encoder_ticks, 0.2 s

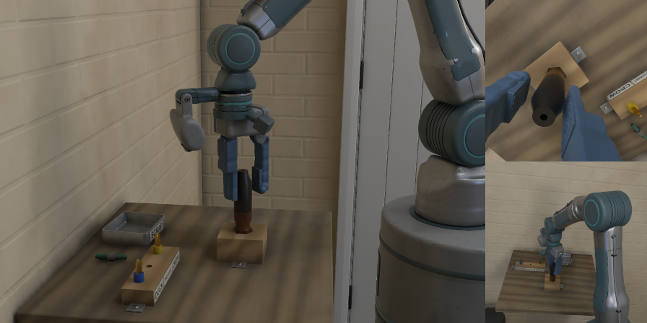R joints -44 16 115 0 50 79, 359 323 120, 0 0 -100, 57 82 0, 41. Torso joints 126. Camera -118 1258 449, 43 -87 -25, -90 -44 0
1543,2227,3352,2048,2613,2951,41,126

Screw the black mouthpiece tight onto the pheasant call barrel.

1533,2223,3360,2047,2611,2711,41,126
